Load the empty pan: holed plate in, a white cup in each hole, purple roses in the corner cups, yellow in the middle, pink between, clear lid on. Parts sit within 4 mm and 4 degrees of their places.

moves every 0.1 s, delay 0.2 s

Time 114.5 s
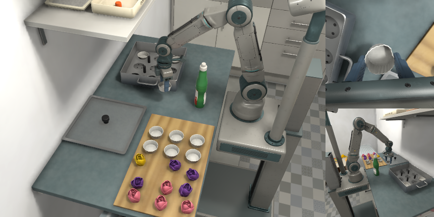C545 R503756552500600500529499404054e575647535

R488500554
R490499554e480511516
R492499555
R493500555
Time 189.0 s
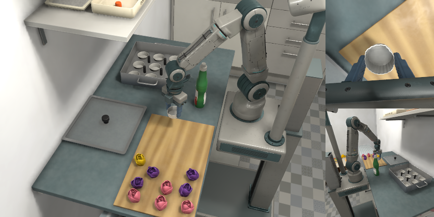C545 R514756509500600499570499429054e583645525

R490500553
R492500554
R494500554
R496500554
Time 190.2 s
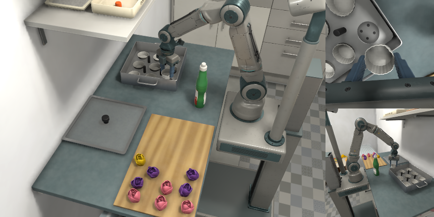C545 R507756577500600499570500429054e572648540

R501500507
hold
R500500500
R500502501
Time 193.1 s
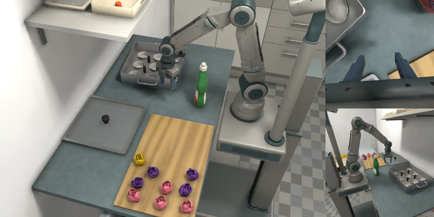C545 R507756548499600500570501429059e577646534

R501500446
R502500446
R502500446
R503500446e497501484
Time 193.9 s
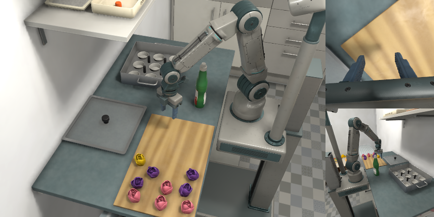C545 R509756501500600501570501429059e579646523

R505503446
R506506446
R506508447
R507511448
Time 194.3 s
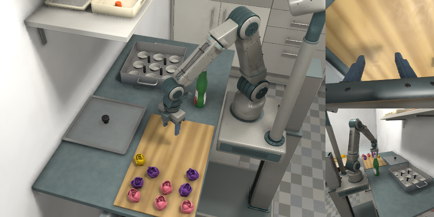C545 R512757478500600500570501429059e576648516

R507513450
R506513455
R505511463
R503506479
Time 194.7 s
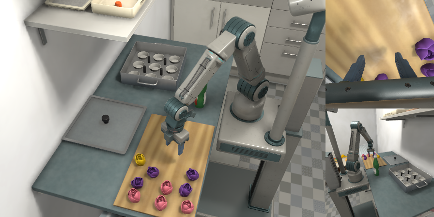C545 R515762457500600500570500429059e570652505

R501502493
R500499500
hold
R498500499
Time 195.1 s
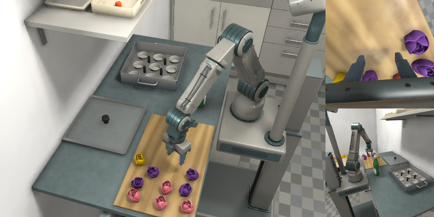C545 R516765449500600500570500429059e568655499

R487500496
R474499491e486512489
R463500487e480518485
R459500484e475521484
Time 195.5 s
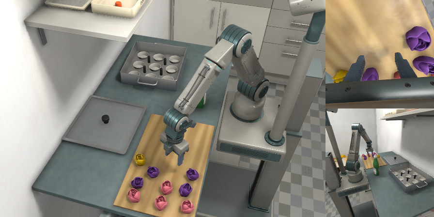C545 R512764448500600500570500429059e567656499

R462500486e476521487
R469500489e480518490
R482500494e489511494
hold
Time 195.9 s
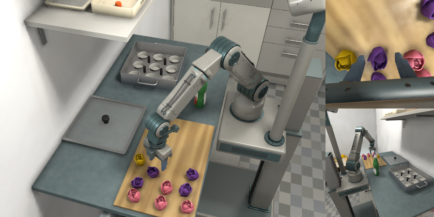C545 R496765441500600500570500429059e557664493

hold
hold
R500507499500500500497
R500514497500500500496
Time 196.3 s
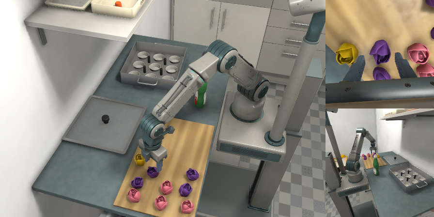C545 R493765440500600500570500429059e554667491

R500516497
R500513499500500500497
R501509501
R501506501500500500497
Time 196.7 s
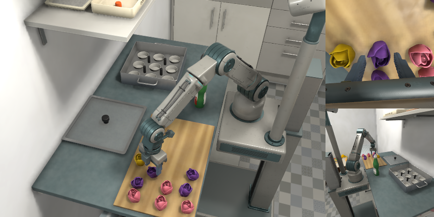C545 R493770439500600500570500429052e553669490

R500502500
R500501500500500500497
hold
R500500500
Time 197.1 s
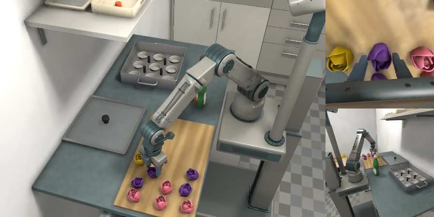C545 R493772439500600500570500429048e552670489

R500500500500500500497
hold
hold
hold
R500500500500500500497
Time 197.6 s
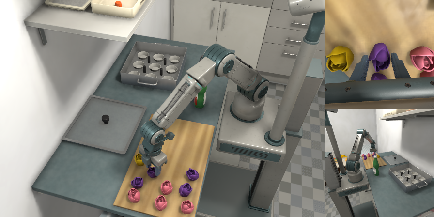C545 R493772439500600500570500429044e552670489

R500500500500500500496
hold
hold
hold
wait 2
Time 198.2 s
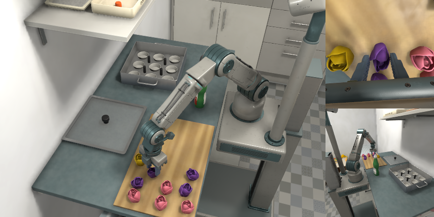C545 R493772439500600500570500429040e552670489

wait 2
R500498500
R500486501
R500471503
R499461513
R498459525
R497469540
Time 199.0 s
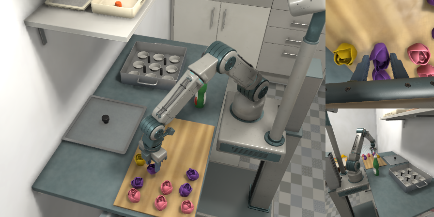C545 R493764440500600500570500429040e554668491

R496483550
R495494554
R494498555
R495499555
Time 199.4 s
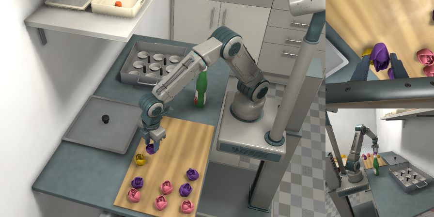C545 R491753458500600500570500429040e559659501

R495500555
R495500555
R495500555
R495499555
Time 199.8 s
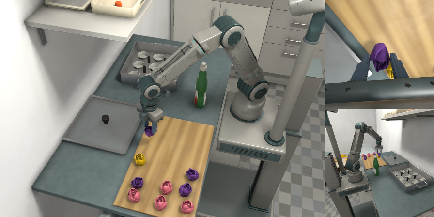C545 R489753481500600500570500429040e561655512

R495499555
R495500555
R494500555
R495500555
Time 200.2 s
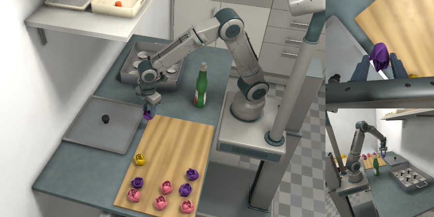C545 R487753504500600500570500429040e563652521

R495500555
R495500555e495501513
R495500555
R495499555
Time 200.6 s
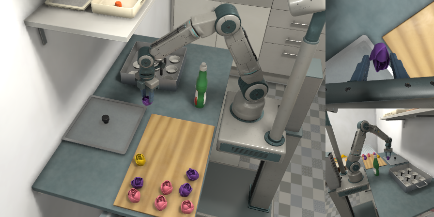C545 R484753528500600500570500429040e562652528

R495499555
R494500555
R494500555
R495499555
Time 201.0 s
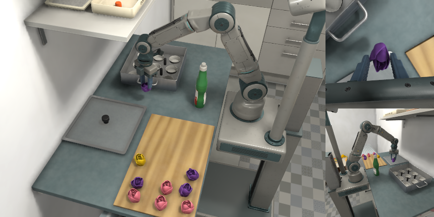C545 R482753552500600499570500429040e559653535

R495500555
R495500555501500500500
R495500555
R495500555
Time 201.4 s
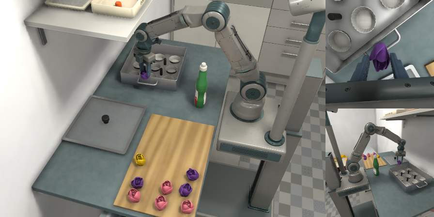C545 R479753575500600499570500429040e555657544

R495500555
R494500554
R494499554
R495499555
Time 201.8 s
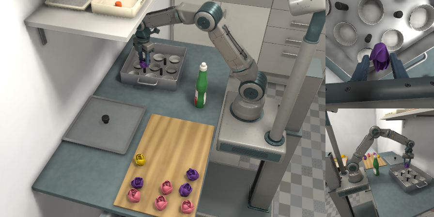C545 R477753599500600500570500429040e549663555

R495500555
R495500555
R495500553
R495500548
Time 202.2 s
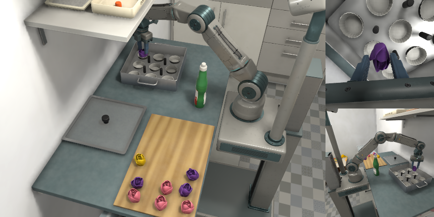C545 R474753622500600500570500429040e543673568

R496500540
R497500523
R499499507
hold
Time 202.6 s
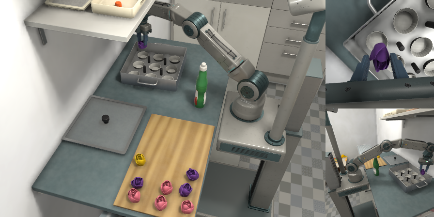C545 R472753641500600500570500429040e539689582

hold
hold
hold
R500514500
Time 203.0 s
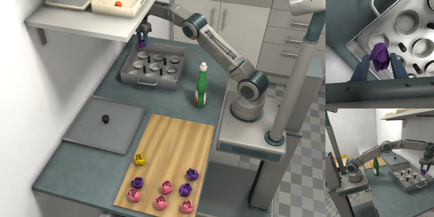C545 R472753642500600500570500429040e539691583

R500528501
R499537501e493509499
R499536501e493510499
R500531500
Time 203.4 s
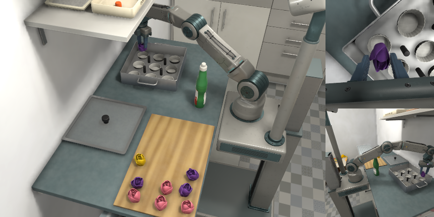C545 R472760642500600500570500429040e538692584

R500523500
R500514500
R500507500500500499516
hold
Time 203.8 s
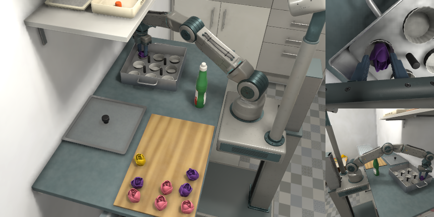C545 R472772642500600500570500429040e536695583

R500501500500500500500
hold
R500496500
R501482500
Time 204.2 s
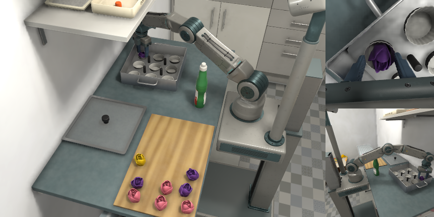C545 R472774642500600500570500429056e536697584

R502468497
R506463482
R509469466500500500503
R513481453
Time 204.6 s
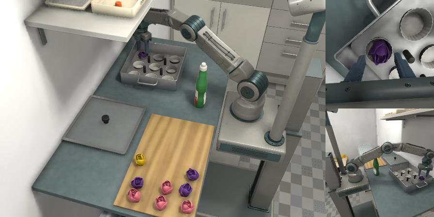C545 R472765641500600500570500429056e537694583

R516493447
R517499446
R516500445
R516501445
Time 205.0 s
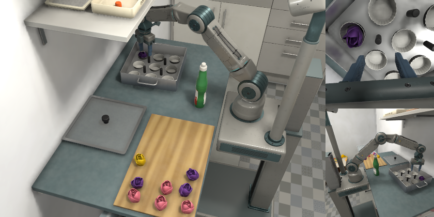C545 R478758621500600500570500429059e543675570

R516501445
R517500445
R516500445
R516500445499500500500
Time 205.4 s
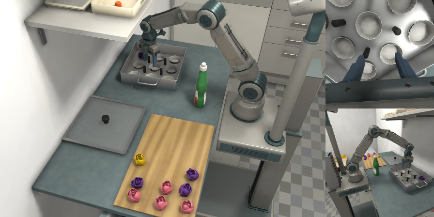C545 R485758597500600500570500429059e552662556

R516500445
R516500446
R516500446
R516500445
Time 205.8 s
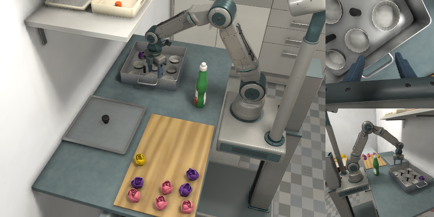C545 R492758574500600500570500429059e561654545

R516500445
R516500445
R515500445
R516500445
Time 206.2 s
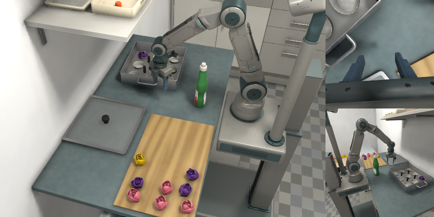C545 R500758550500600500570500429059e570649537

R516500445
R516500445
R516501445
R515501446
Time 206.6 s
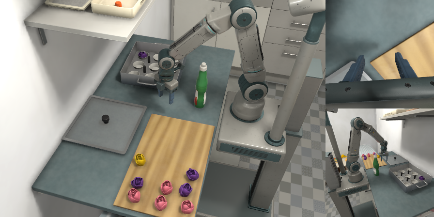C545 R507758527500600500570500429059e577646531

R516502446
R516503445
R516504445
R515504445499500500500e498502482
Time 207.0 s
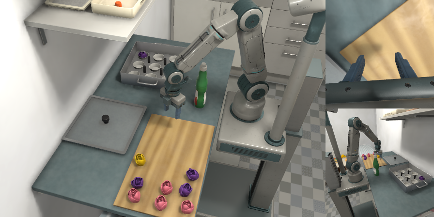C545 R514759504500600501570500429059e580645526

R515504445
R516505445
R516505446
R516505445
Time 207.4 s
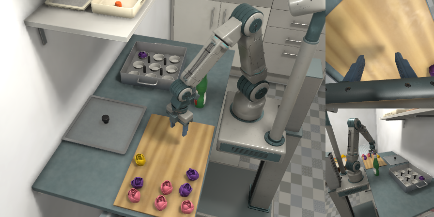C545 R521761480500600500570500429059e579646519

R516505445
R516505446
R516505447
R514504452
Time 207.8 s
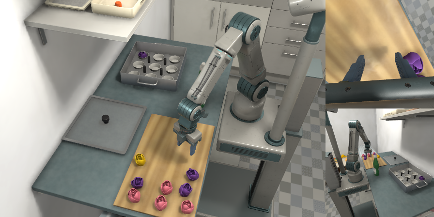C545 R528763457500600500570500429059e575649509

R511503460
R507502476
hold
hold
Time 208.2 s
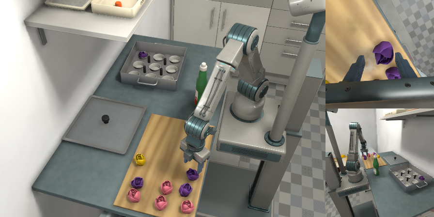C545 R533765438500600501570500429059e573654499

hold
hold
hold
R500511499500500500497
R500522497
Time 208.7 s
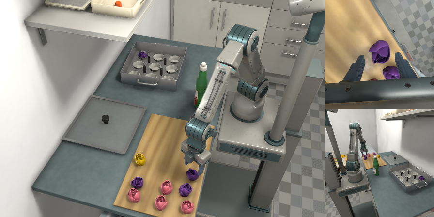C545 R534765437500600500570500429059e572654498

R499520497500500500497
R499510499
R500502501499500500497
hold
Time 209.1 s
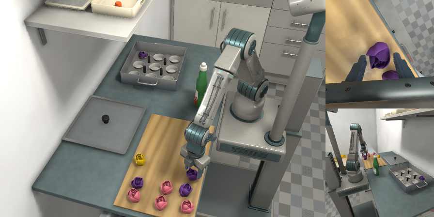C545 R533771436500600500570500429053e570657495

R500500500500500500497
hold
hold
R500500500500500500497
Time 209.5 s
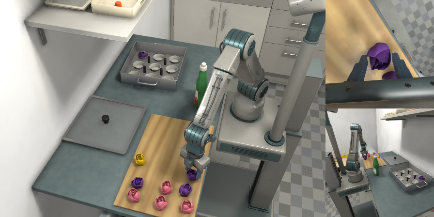C545 R533772436500600500570500429048e570657494

hold
hold
hold
R500500500500500500497
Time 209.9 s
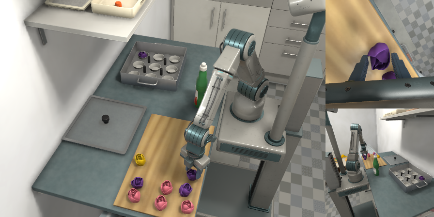C545 R533772436500600500570500429045e570657494

R500500500500500500496
hold
hold
hold
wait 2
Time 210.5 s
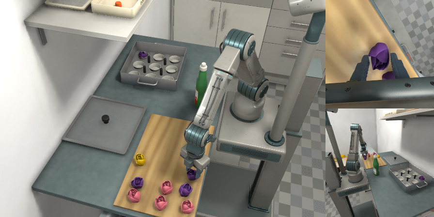C545 R533772436500600500570500429042e569657494

hold
R500497501
R500484501
R499470504
R495461514
R490460527
R484471540
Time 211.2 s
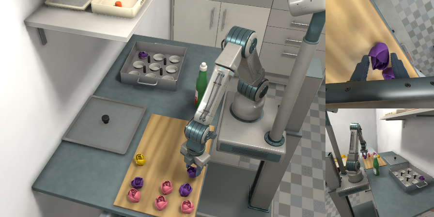C545 R533766437500600500570500429042e572655497

R481485549
R480495553
R480498553
R481499554
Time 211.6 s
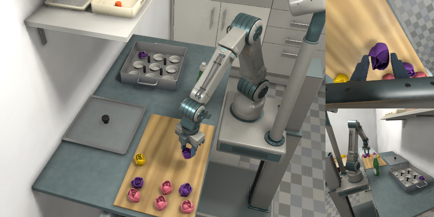C545 R527753452500600500570500429042e577649509

R482500555
R484500555
R485500556
R487500556
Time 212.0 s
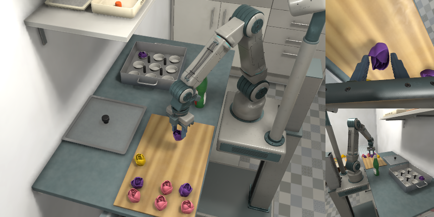C545 R519753475500600499570499429042e580646518

R488500556
R489500556
R490499557
R492499557
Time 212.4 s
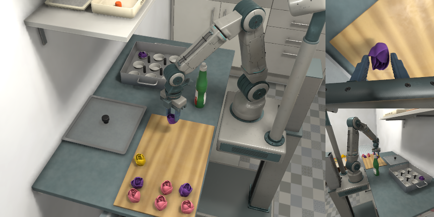C545 R512753499500600499570499429042e582645525

R493500557
R494500557
R495500557501500500500
R497500557
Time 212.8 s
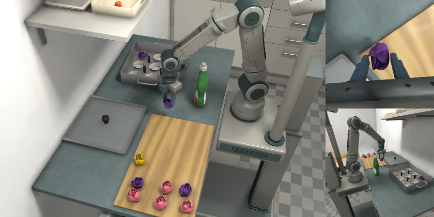C545 R509753523500600499570499429042e582645530

R498500557
R499499558
R501500558e491503509
R503500557
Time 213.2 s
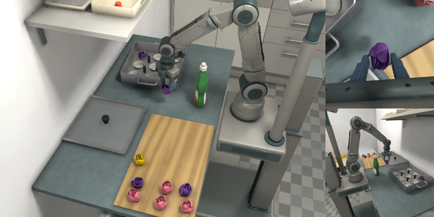C545 R507753547500600499570499429042e579645534

R504499556
R505499557
R506500557
R507500557
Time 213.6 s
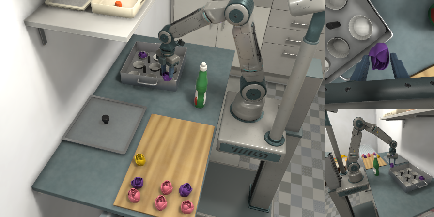C545 R507753572500600499570499429042e575647540

R509500557501500500500
R511500556
R511500556
R512500556
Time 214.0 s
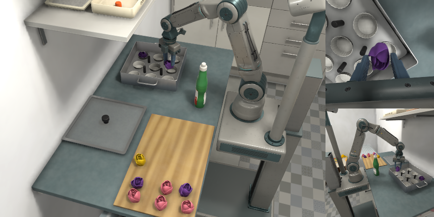C545 R510753596500600499570499429042e570650548

R513500555
R512499549
R510499540
R506500523
